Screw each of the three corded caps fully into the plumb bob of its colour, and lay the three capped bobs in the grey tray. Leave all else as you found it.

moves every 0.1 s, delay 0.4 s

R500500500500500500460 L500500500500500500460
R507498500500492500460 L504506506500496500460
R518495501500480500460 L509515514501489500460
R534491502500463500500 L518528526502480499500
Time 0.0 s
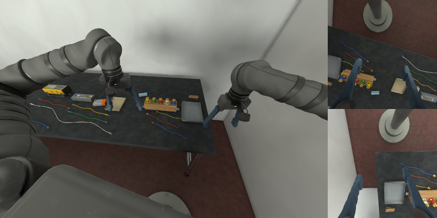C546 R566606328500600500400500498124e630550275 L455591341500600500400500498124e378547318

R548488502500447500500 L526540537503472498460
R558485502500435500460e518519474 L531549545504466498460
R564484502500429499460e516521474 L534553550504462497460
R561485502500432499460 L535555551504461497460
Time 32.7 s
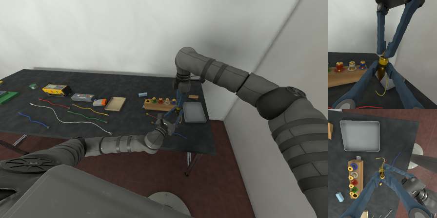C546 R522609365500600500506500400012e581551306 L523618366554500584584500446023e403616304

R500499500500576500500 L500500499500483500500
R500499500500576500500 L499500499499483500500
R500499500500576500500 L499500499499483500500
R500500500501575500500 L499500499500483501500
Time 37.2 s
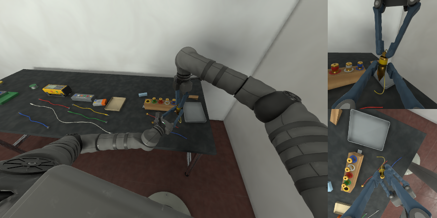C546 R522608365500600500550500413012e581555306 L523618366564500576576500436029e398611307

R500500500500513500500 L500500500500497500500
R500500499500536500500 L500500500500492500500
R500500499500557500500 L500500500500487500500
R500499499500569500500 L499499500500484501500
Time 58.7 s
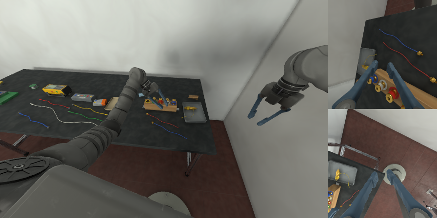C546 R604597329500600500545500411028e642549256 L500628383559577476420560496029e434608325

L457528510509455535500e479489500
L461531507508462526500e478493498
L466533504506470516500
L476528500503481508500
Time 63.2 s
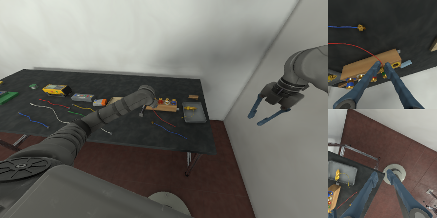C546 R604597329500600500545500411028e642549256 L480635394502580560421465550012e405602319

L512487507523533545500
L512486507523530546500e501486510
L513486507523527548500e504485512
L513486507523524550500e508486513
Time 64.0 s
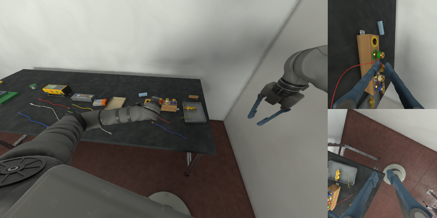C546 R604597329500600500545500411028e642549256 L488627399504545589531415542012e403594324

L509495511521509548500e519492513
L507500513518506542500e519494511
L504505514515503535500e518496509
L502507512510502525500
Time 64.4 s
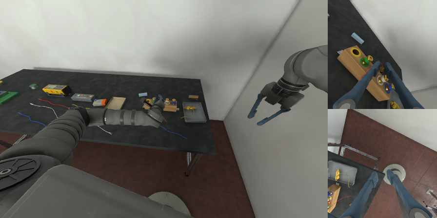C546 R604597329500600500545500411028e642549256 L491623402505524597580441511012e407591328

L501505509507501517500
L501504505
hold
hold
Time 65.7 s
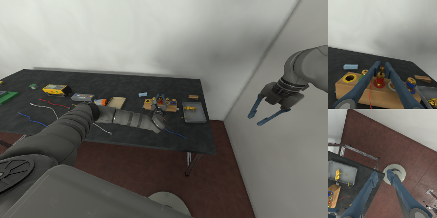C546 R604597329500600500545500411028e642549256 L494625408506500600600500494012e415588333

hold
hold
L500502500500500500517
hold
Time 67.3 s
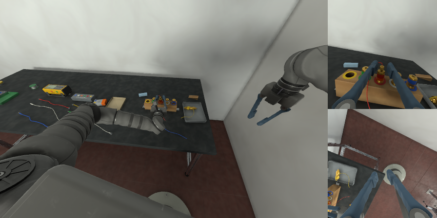C546 R604597329500600500545500411028e642549256 L494628408506500600600500494030e416590332

hold
hold
hold
hold
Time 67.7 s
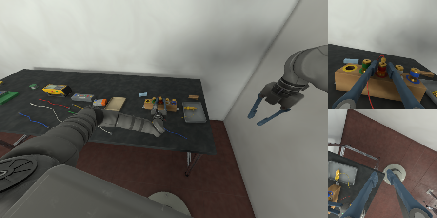C546 R604597329500600500545500411028e642549256 L494634408506500600600500494030e418593331

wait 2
R489500505500490500500 L500493500
R476500511500478500500 L500484500
R459500518500463500500 L500468500e491483506
R447500523500452500500 L500455500
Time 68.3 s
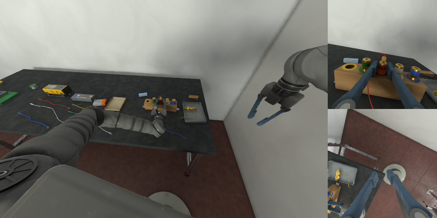C546 R605600327500600500545500411028e643552255 L494638406506500600600500494024e419597329

R439499527500445500500 L500450500
R435499528500441500500 L500452499
R434499529500440500500 L499463490
R434499529500440500500 L500476479500501500500
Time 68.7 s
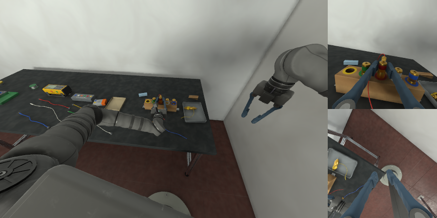C546 R597597332500600500566500425028e640550261 L494630408506500600600500494024e417592331

R434499529500440500500 L508486463498506501500e488495497
R434499529501440500500e449508544 L518492452495512502500
R434499528501440500500e447505540 L532496444494522502500
R434499528501440501500e445500537 L544498441493530501500
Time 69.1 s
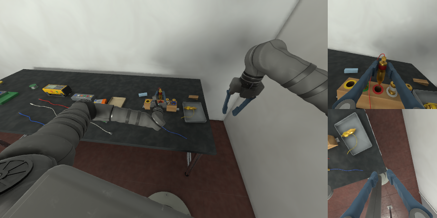C546 R576597341500600500598500479028e629554277 L494616406506501600600500494024e413586333

R434499529501439501500e442500534 L551500440496536500500
R434500529501439501500e439501531 L554501440499538499500
R437502528501441500500 L549501445503535498500
R441504525501444500500 L542501453505529497500
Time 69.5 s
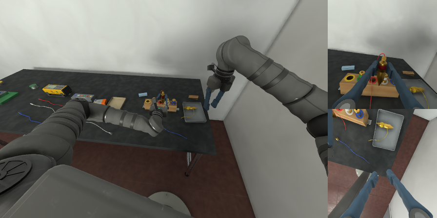C546 R556596351500600499590500543028e613557292 L500613392520506598598501480024e409583332

R451508521501453500500 L530501465505522497500
R463510516501462500500 L520500477504515497500
R476510511501474500500 L511500487
R486508507501483500500
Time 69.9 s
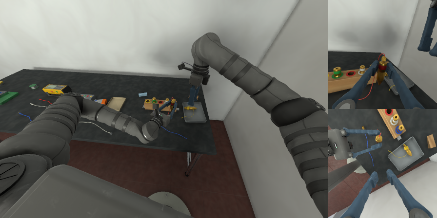C546 R535596360500600499544501590028e593557302 L516614374555506583583500445024e405576333

hold
R496502501
hold
R499500500
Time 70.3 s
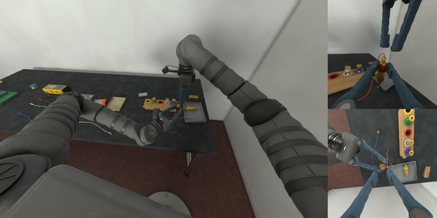C546 R524599365500600499505501600028e577562307 L523614366568501574574500432024e405576333

hold
hold
hold
hold
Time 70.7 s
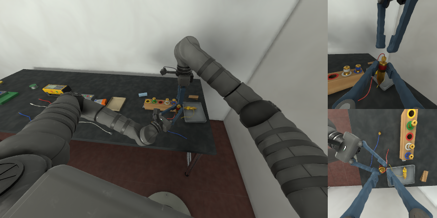C546 R522600365500600500500500600028e575563307 L523614366568500573573500432024e405576333

hold
hold
hold
hold
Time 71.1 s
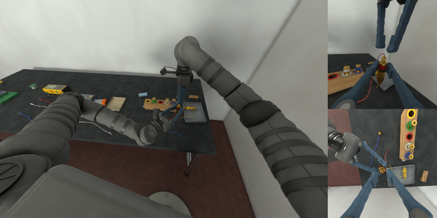C546 R522600365500600500500500600028e574563307 L523614366568500573573500432024e405576333

hold
hold
hold
hold
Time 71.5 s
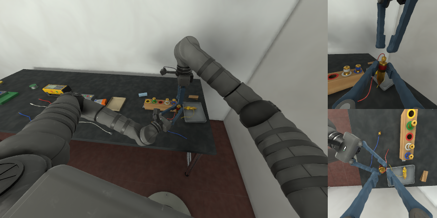C546 R522600365500600500500500600028e574563307 L523614366568500573573500432024e405576333

hold
hold
hold
R500502500500512500500
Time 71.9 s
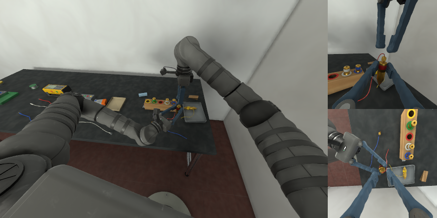C546 R522600365500600500500500600028e575563307 L523614366568500573573500432024e405576333

R500505500500526500500
R500509499500545500500
R500512499500554500500
R501516499500546501500
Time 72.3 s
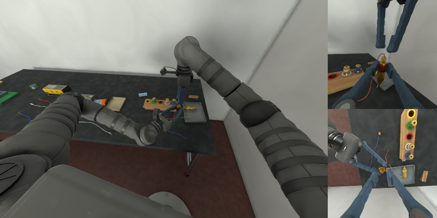C546 R522600365500600500501500600028e575563307 L523614366568500573573500432024e405576333

R500518500500530501500e505508498
R500516500500515501500
R500512500500506500472
R500507500
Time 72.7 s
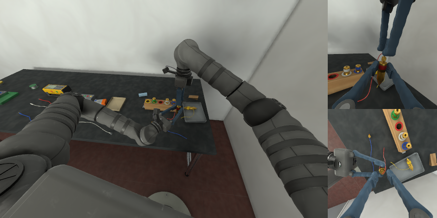C546 R522603365501600500545500589028e576561307 L523614366568500573573500432024e405576333

hold
hold
hold
hold
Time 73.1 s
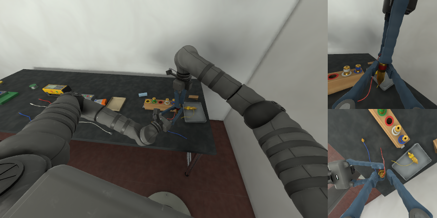C546 R522608365500600500561500579028e578563306 L523614366568500573573500432024e405576333

hold
hold
R500500500
hold
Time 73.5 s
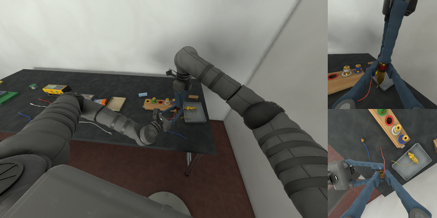C546 R522608365500600500561500579012e578564306 L523614366568501573573500432024e405576333

hold
hold
R500500500500525500500 L500499500501496500500
R500500500500549500500 L500499500501493500500
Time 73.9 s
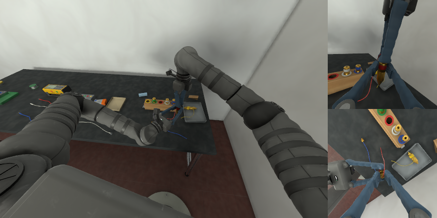C546 R522608365500600500561500579012e578564306 L523614366568500573573500432024e405576333

R500500500500569500500 L500499500501490500500
R500500500501576500500 L500499500500489500500
R500500500501579500500 L500499500500488500500
R500500500501580500500 L500499500500488500500e518521499
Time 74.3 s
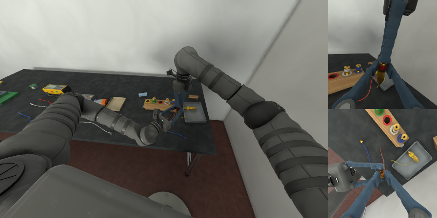C546 R522608365500600500570500572012e578564306 L523614366567500574574500433024e406576333

R500500500500581500500 L500499500500488500500e519522498
R500501500500581501500 L500499500500488500500e519522497
R500501500500581501500 L500499500500488500500e519524496
R500500500501581500500 L500499500500488499500e519524495
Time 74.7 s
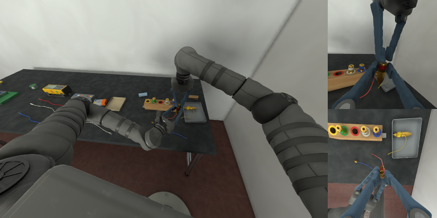C546 R522608365500600500600500498012e580556307 L523614366557500582582500443024e410582333

R500500500500580500500 L500499500501488499500
R500500500500580500500 L499499500500488499500
R500501500500580501500 L499500500500488500500
R500501500501581500500 L499499500500488500500
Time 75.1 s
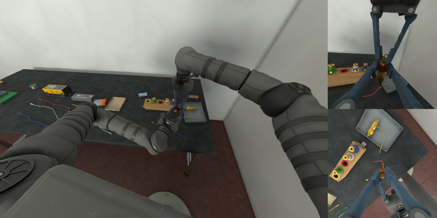C546 R522608365500600500562500421012e581548306 L523614366546500589589500454024e416589332

R500501500501581500500 L500499500500488500500
R500500500500581500500 L500499500500488500500
R500500500500581500500 L500499500500488500500
R500500500500581500500 L500499500500488500500
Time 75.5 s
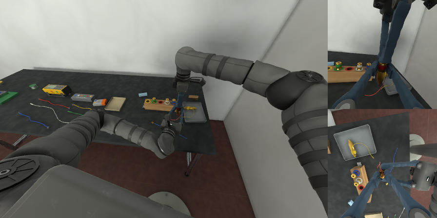C546 R522608365500600500479500402012e581540306 L523614366534500594594500466024e422597330

R500501500500580500500e488472495 L500499500500488500500
R500501500501580500500e491479496 L500499500500488500500
R500501500501580500500e496488497 L500499500500488500500
R499501500501581500500e498494498 L500499500500488500500
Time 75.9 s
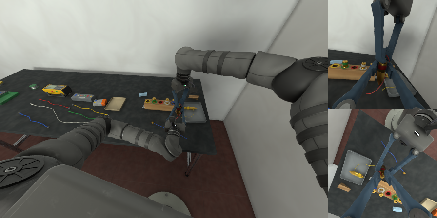C546 R522609365500600500411500455012e579532305 L522614366521500598598500479024e428605326

R499501500501581501500e499495499 L500499500500488500500
R499501500501581501500 L500499500500488500500
R499501500500580501500 L500499500500488500500
R499500500500576501500 L500499500500489500500
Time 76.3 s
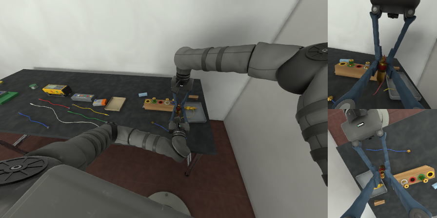C546 R522609365501600500408501540012e575525304 L522614366508500600600500492024e435612322

R499500500500556500500 L500499499500492500500
R499500500501533500500
hold
R500501500
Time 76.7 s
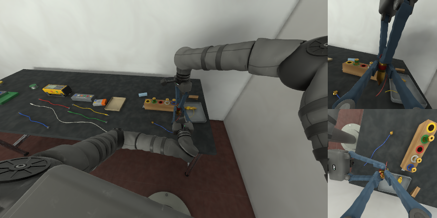C546 R522609365500600500472500596012e573522303 L522614366494500600600500506024e443618317

hold
hold
hold
L501500500500500500510
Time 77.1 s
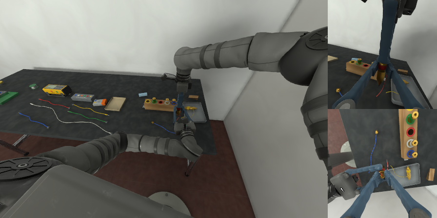C546 R522609365500600500510500599012e571518302 L522614366489500599599500511024e447620314

L501500500500500500505
hold
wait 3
R500498500500492500500 L500501500500502500500
R500498500500471500500 L500501500500506500500
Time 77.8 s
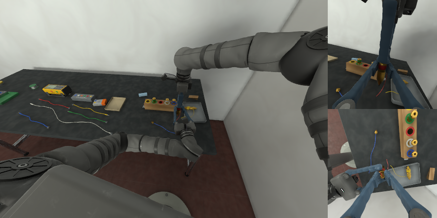C546 R522609365500600500511500599012e571518302 L522614366489500599599500511024e447621314

R500498500500449500500 L500502500500511500500e477484517
R500499500500433500500 L500503500500515500500
R500499500500426500500 L500503500499517500500
R500499500500423500500e513524505 L500503500499517500500
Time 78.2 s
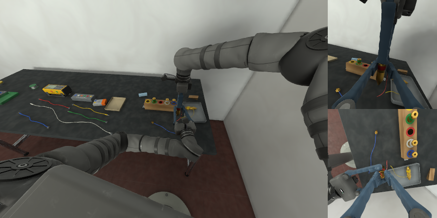C546 R522609365500600500510500600012e571518302 L522614366489500599599500511029e447620314

R501499500500422500500 L500503500499517500500
R501499500500422500500 L500503500500517500500
R501499501500422500500 L501503500500517500500
R500499501500422500500 L501503501500517500500
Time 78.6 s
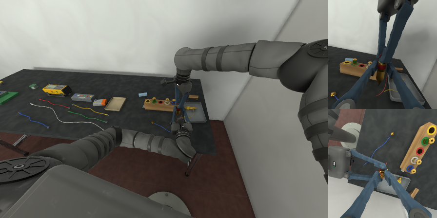C546 R522609365500600500450500586012e575524303 L522614366503499600600500497029e439615320

R500499501500422499500 L501503500500518500500
R500499500500422499500 L500503500500518501500
R500499500500422500500 L500503500500518501500
R500499500500422500500 L500503500499517501500e475462513
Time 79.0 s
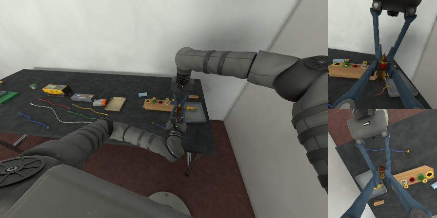C546 R522609365500600500402500519012e579532305 L522615366521500598598500479029e429606326

R501499500500422500500 L501503500499517500500
R500499500500422500500 L501503500499517500500
R500499500501422500500 L500503500500518500500
R500500500501421500500 L500503500500518500500
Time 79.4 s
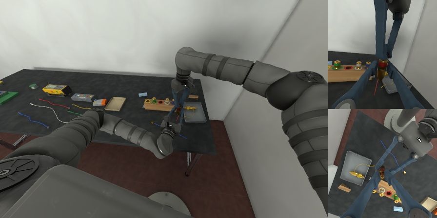C546 R522609365500600500422500438012e581541306 L523616366540499592592500460029e420595331

R500500500501426500500 L500503500500517500500
R500500500500439500500
R500499500500455500500 L500502499500507501471
R500499500500473500500
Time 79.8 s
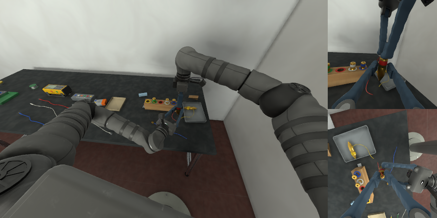C546 R522608365500600500495500400012e581549306 L523617366556500583583500444029e413584333

hold
L500499500
R500499500500506500500 L500499500500499500500
R500499500500527500500 L500499500500495500500
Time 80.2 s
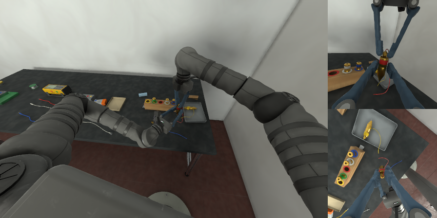C546 R522609365500600500562500421012e581556306 L523618366567500574574500433029e408577334

R500499500500548500500 L500499500500490500500
R500500500500563500500 L500500500500486500500e517522499
R500500500500570500500 L500500500500485500500
R500500500500572500500 L499500501500484500500
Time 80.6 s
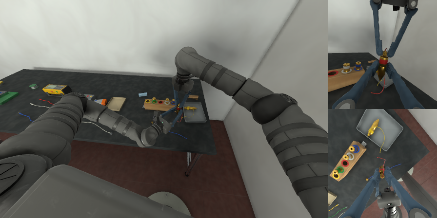C546 R522608365500600500570500428012e580557306 L523618366568500573573501432024e408577334

R500500500500573500500 L499499501500484500500
R500500500500574500500 L499500500500484500500
R500500500500574500500 L499500501500484500500
R500500500501574500500 L499500500500484500500
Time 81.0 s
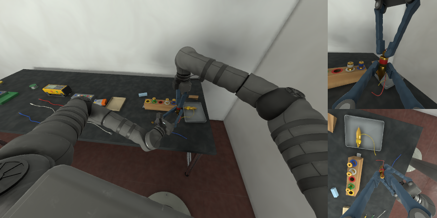C546 R522608365500600500518500402012e581551306 L523618366558500581581500442024e412583334

R500500500501573500500 L499499500500485500500
R500500499501573500500 L499499500500485500500
R500500500500573500500 L499499500500485500500
R500500500500574500500 L500499500500484500500
